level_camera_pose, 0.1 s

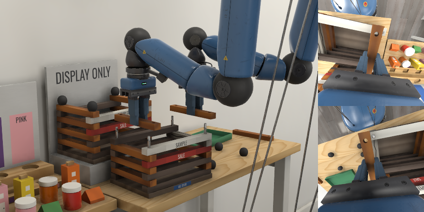R 110 323 1549, 0 100 0, -74 0 -67, 23. L -60 318 1401, 0 100 0, -74 0 -67, 23. Base. Camera 1323, 0 19 98, 100 1 0
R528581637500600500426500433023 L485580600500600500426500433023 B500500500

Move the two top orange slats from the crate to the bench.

R536581646500600500427500432000 L493579609500600500427500432000
